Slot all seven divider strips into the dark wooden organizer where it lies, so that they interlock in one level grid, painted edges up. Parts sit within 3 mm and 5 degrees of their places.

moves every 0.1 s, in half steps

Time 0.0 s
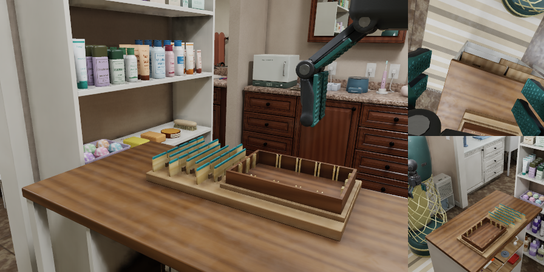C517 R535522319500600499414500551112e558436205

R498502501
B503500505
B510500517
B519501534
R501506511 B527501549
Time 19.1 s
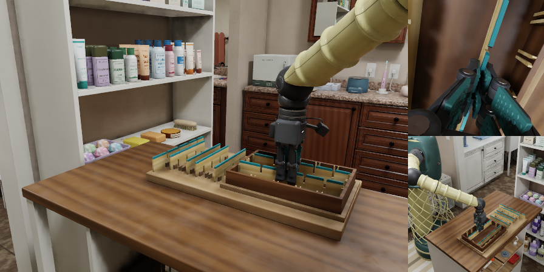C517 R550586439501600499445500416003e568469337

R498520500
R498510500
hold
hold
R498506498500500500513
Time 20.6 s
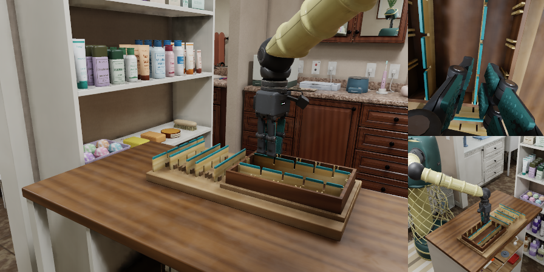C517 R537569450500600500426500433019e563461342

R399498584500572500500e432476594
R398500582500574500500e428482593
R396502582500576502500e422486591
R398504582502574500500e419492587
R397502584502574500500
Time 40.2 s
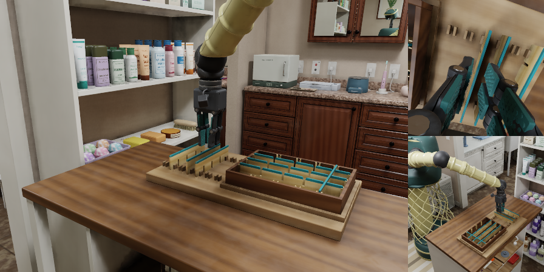C517 R502574475500600499416500555019e532453376

R512550537e490544523
R508554521e490536519
R503554508e493528513
R498546500e497522508
R498536500
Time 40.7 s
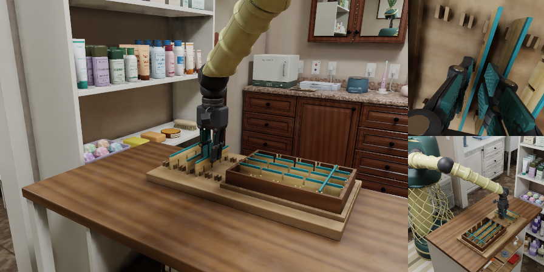C517 R503586479499600499417500555019e530464381

R498522498
hold
R500500500
R500500500500500500481
hold
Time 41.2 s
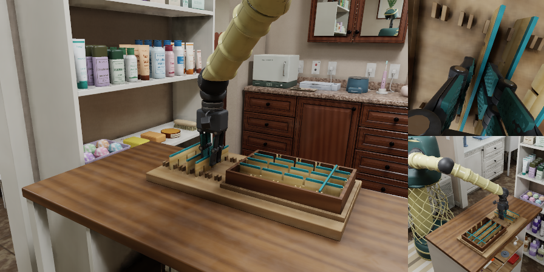C517 R503588479499600500416500555009e529466382

hold
hold
hold
hold
R500478500
R500452498
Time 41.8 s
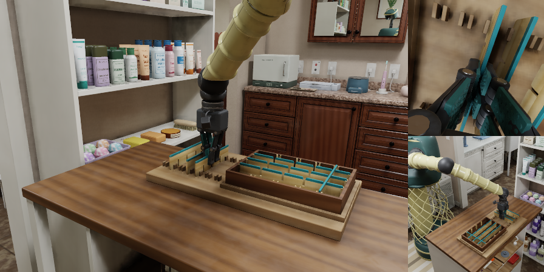C517 R503587479499600500417500555003e529465381

R504426496500496500500e513452476
R511416491500488500500e521452470
R525436487500460500500e530468464
R536468482500432498500e538494466
R538490482498416498500e541510467
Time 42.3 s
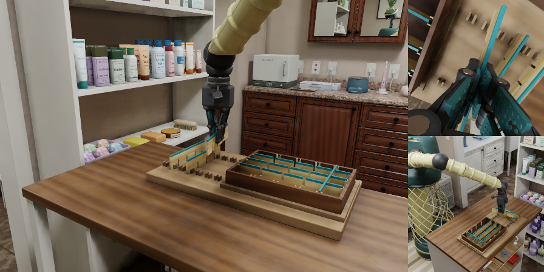C517 R508570476500600500404500529003e536457374

R536496484498410500500e535512472
R532500482500408500500e533514474
R530502483500408500500e533514470
R532502482500410498500e531514472
R534502484500410498500e531514470
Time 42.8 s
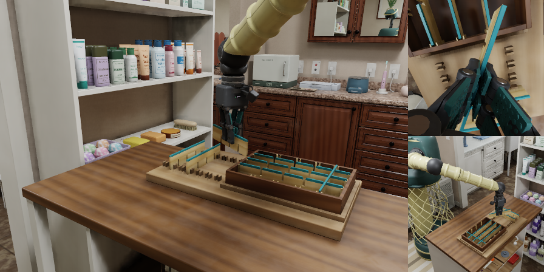C517 R518569472500600499414500448003e545462367

R532500484500410500500
R532502482500410500500
R532502482500410500500e527510471
R532502482500410500500e529514469
R532504482500408500500e527512469
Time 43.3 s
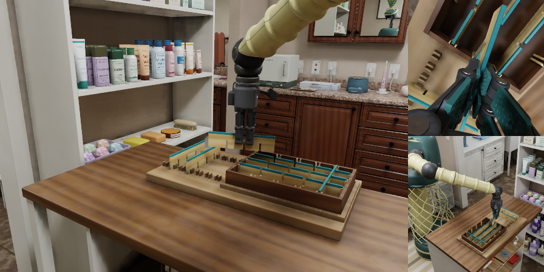C517 R527569467500600499482499402003e552466360

R532504482502410498500e525510471
R530504483502410500500e525510469
R532502482500410500500e521510473
R534506482500408498500e521512473
R536508482500414498500e521510472
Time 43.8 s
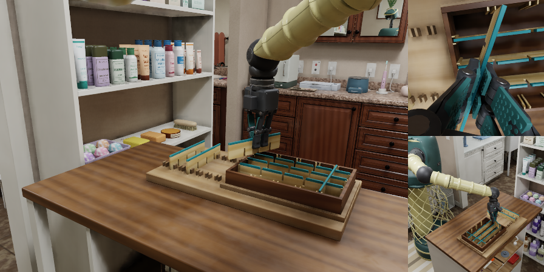C517 R536570463500600500562500421003e559470353

R534508482500438500500e517506476
R530506485500464500500e515504476
R517502490500484500500
hold
hold
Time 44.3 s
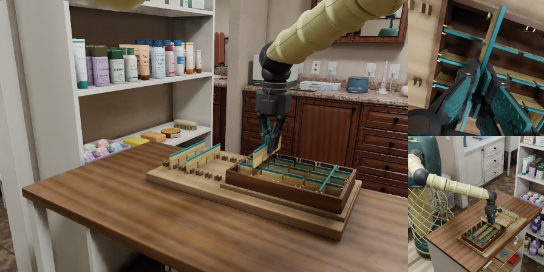C517 R542571459500600500584500445003e562472349

hold
R498510500494500503500
R498518500489498505500
R498522500491498505500
R498522500
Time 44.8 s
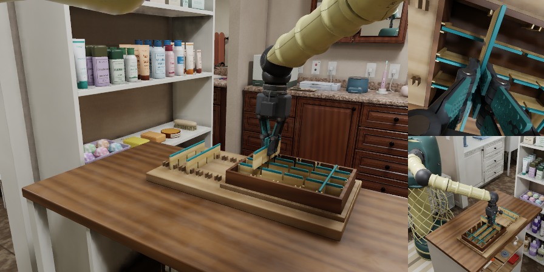C517 R542574460497600494584500446003e560474352

R500516502
R500512504502500498500
R498512502506500497500
R498514498508500495500
R498520498508500497500
